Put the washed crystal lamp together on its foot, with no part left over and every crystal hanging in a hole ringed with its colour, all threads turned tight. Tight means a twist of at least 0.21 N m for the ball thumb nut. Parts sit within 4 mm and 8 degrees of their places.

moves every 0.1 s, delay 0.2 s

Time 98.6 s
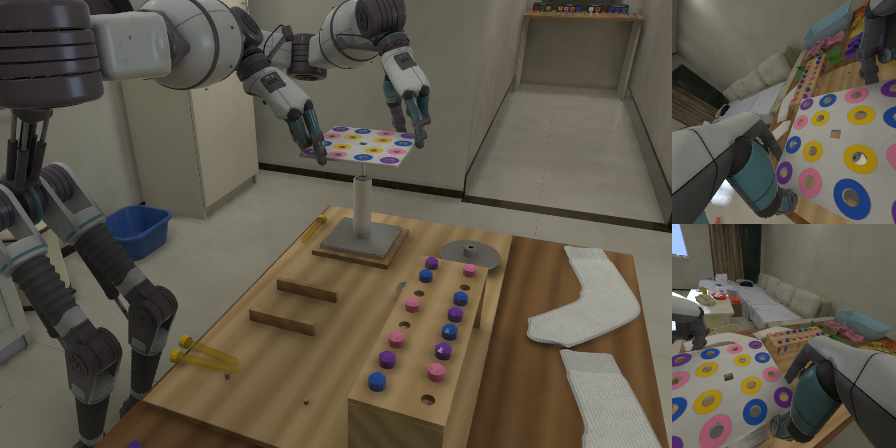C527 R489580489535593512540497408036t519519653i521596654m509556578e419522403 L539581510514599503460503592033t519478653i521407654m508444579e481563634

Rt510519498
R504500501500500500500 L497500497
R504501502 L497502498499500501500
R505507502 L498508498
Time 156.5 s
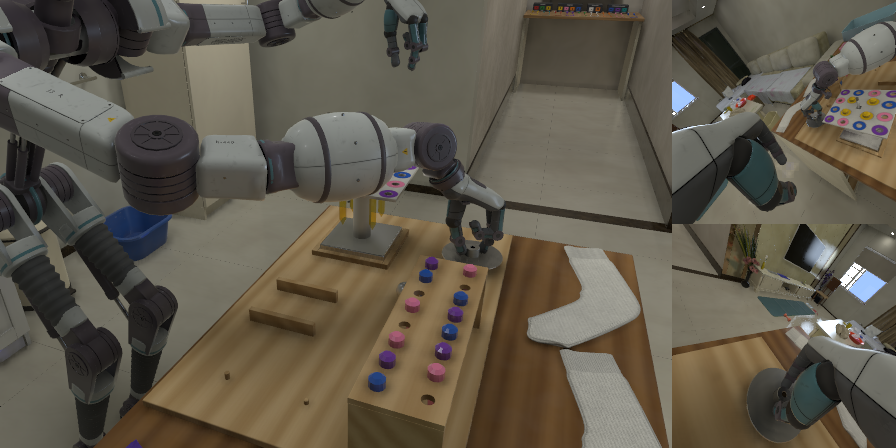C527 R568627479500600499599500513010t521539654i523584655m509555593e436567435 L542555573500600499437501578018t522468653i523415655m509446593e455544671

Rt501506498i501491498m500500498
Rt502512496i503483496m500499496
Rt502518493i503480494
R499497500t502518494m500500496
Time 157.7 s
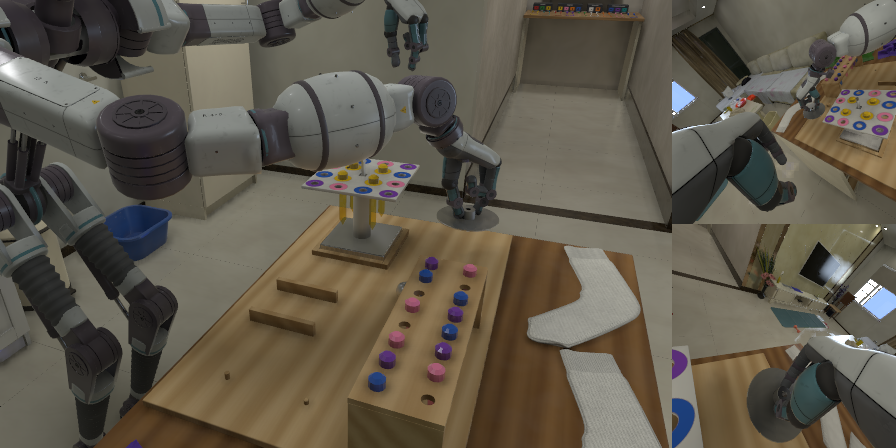C527 R561601482501600498593499536006t521541653i523582654m509554582e434555424 L542555573500600499437501578018t522468653i523415655m509446593e455544671

R455444517500474501500
R452447519501474501500m500501499
R448452520501474502500
R445460521500475502500e493490488
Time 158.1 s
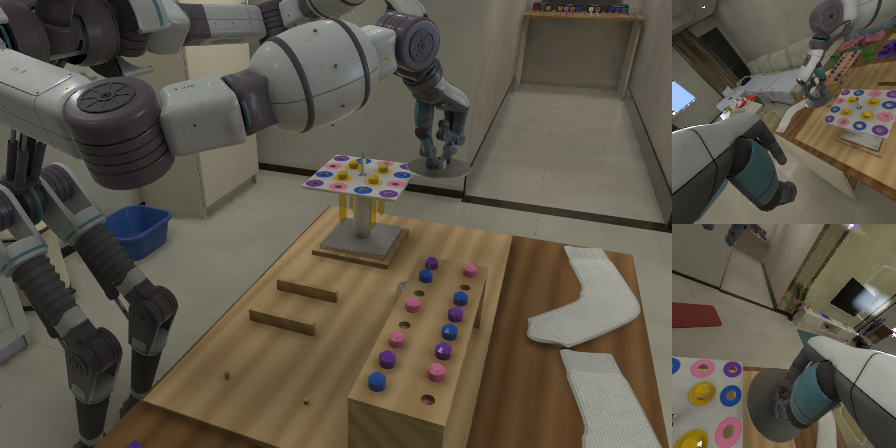C527 R544578488502600499576500565006t521541653i523582654m509554579e429548416 L542555573500600499437501578018t522468653i523415655m509446593e455544671

R443469521500477502500e491493487
R449488520501480502500e491503489
R461513515501483502500e492515493
R477529509501488502500
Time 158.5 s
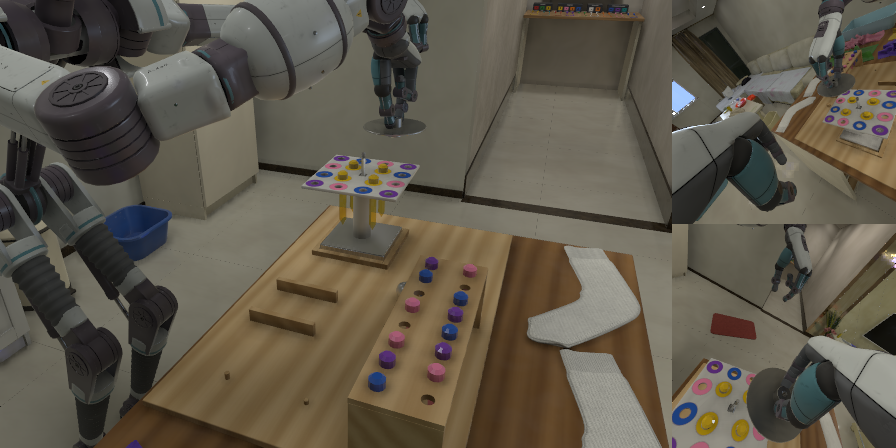C527 R523563497502600499551500586007t521541653i523582654m509555579e426546410 L543555573500600499437501578018t522468653i523415655m509446593e455544671

R491529504
R498520501500498501500
R499509500500499501500
hold
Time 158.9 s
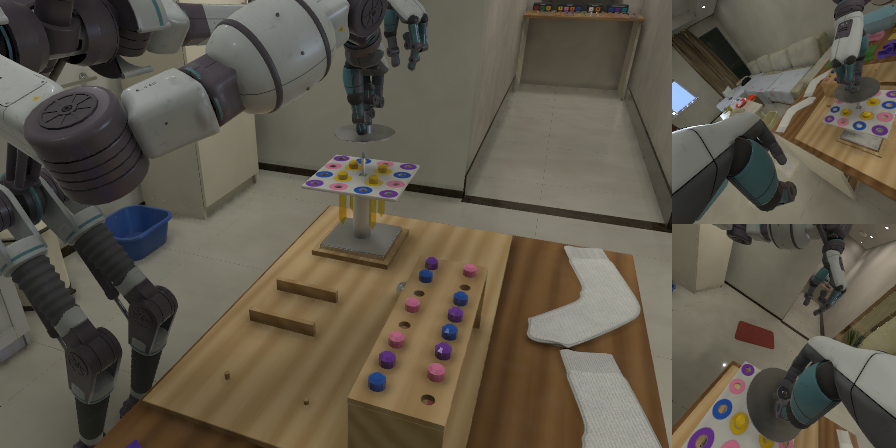C527 R515572500501600500539500592007t521541653i523582654m509555579e424553409 L543555573500600499437501578018t522468653i523415655m509446593e455544671

hold
hold
hold
R500502498
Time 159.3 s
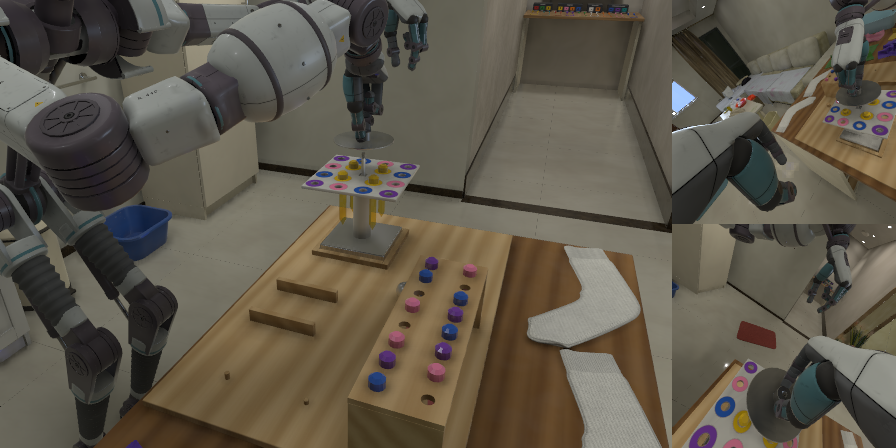C527 R514574500500600500538500593007t521541653i523582654m509555579e424553409 L542555573500600499437501578018t522468653i523415655m509446593e455544671

R500503497
R500505497
R500505499
R500506500
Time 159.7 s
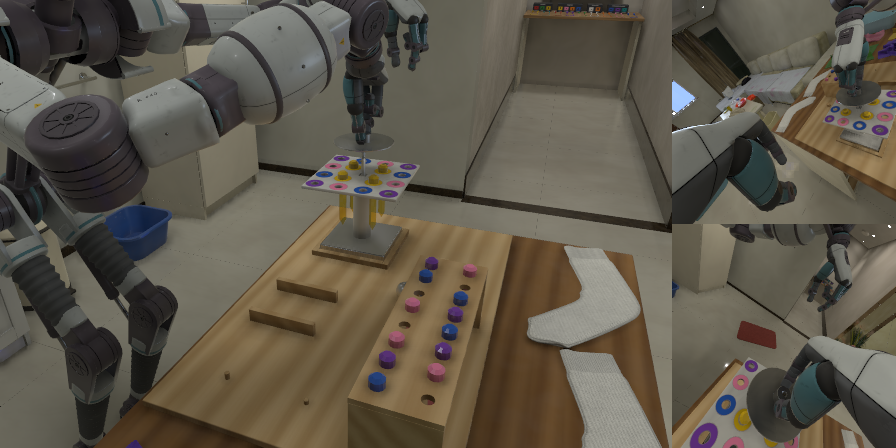C527 R514575499500600500538500593007t521541653i523582654m509555579e423554409 L542555573500600499437501578018t522468653i523415655m509446593e455544671

R500506500
R500506500
R499506500
R499506500t504518494
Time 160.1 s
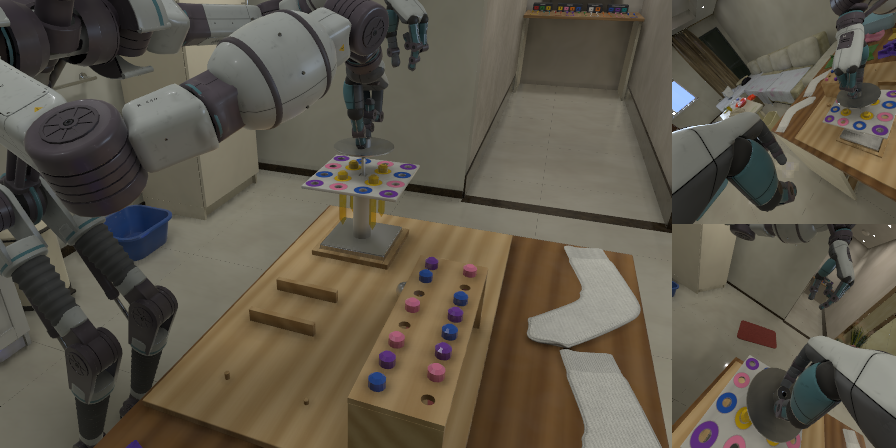C527 R514578499500600500538500593007t521541653i523582654m509555579e423556409 L543555573500600499437501578018t522468653i523415655m509446593e455544671

R500506500
R500506500
R500505500
R500505500
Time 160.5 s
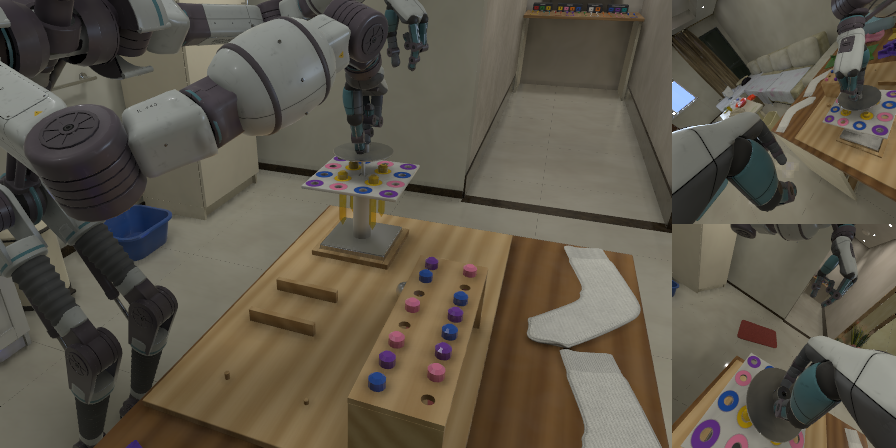C527 R514580499500600500538500593007t522541653i523582654m509555579e422557409 L542555573500600499437501578018t522468653i523415655m509446593e455544671

R500505500
R500506500
R500506500
R500506500
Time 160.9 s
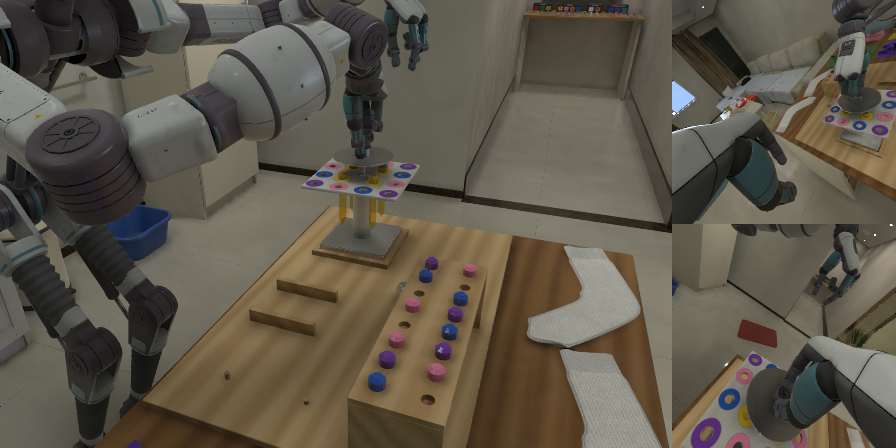C527 R514582499500600500538500593007t522541653i523582654m509555579e422558409 L542555573500600499437501578018t522468653i523415655m509446593e455544671

R500506500e499502499
R500506500e499500498
R500505500
R499505500
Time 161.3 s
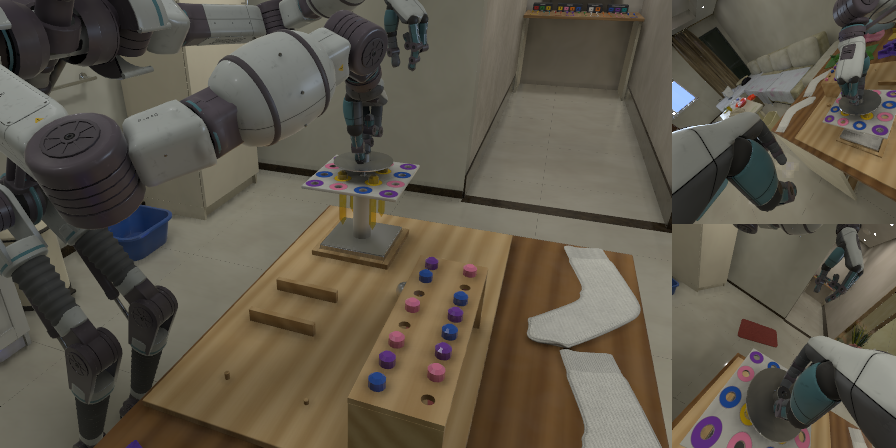C527 R514585499500600500538500593007t522541653i523582654m509555579e422559409 L542555573500600499437501578018t522468653i523415655m509446593e455544671

R499506500
R500505500
hold
hold
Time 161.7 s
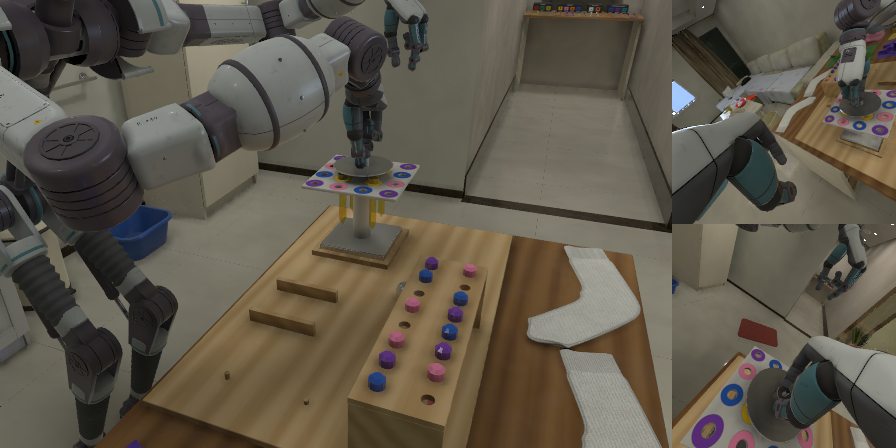C527 R514587499500600500538500593007t522541653i523582654m509555579e421560409 L542555573500600499437501578018t522468653i523415655m509446593e455544671

Ri502483496
Rt501508498i501492498
Rt500499500i500499500
R500499500i501500500
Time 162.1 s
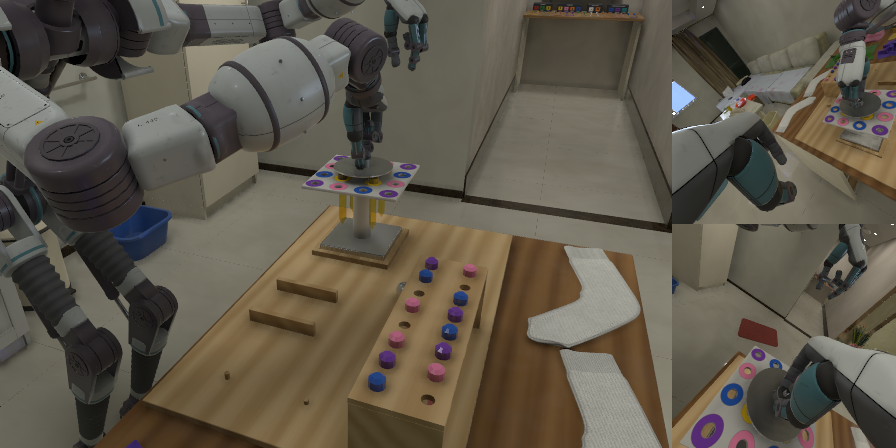C527 R514587499500600500538500593007t522541653i523582655m509555579e421560409 L542555573500600499437501578018t522468653i523415655m509446593e455544671

R500497500i500501500
R500490500t500500499
R500481499t500499500i499501500
R502471492500502500500t500494500i499505500m500500501
